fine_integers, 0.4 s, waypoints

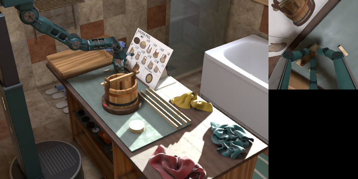R 648 -60 889, 1 0 -100, -97 -24 0, 27, tips 0 -22 153, 19 11 152, -19 11 153. Base. Camera -473 -1922 2184, 46 69 -56, 83 -56 -1
64831,-6014,88910,-24727,19344,-81,2736,0,-2211,15270,1916,1106,15225,-1881,1086,15250,0,0,0

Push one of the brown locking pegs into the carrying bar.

64844,-6024,88978,-24671,19355,-4,964,0,-1306,15169,1129,641,15082,-1087,616,15107,16,0,-5
